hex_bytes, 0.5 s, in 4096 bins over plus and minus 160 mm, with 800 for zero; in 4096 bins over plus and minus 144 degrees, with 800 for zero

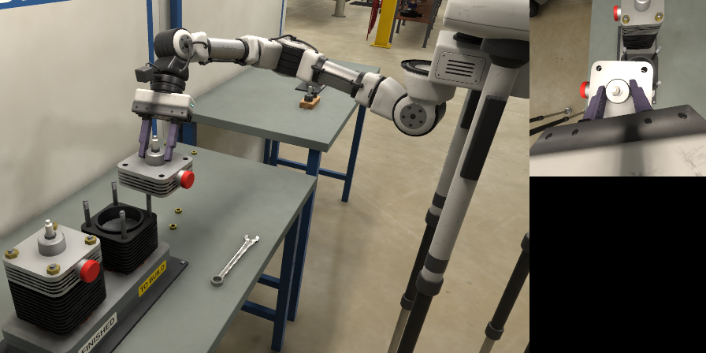R -185 401 798, -8 82 -57, -99 0 14, 41. Base. Camera 695, 4 48 88, 100 -8 0

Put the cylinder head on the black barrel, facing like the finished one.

86181083680D8007F0B8B800800800
